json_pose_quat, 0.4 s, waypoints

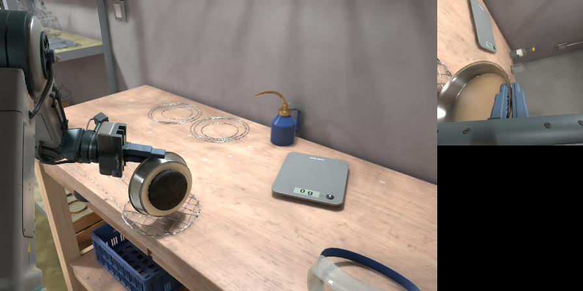R 486 249 155, 65 -74 -17, -4 -26 97, 5. Camera 62 -287 527, 67 58 -46, 65 -76 -1
{"arm": {"position": [0.486, 0.249, 0.155], "rotation": [0.578, 0.740, 0.193, 0.286], "gripper": 0.005}}

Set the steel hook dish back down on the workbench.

{"arm": {"position": [0.507, 0.179, 0.158], "rotation": [0.456, 0.836, 0.031, 0.303], "gripper": 0.000}}
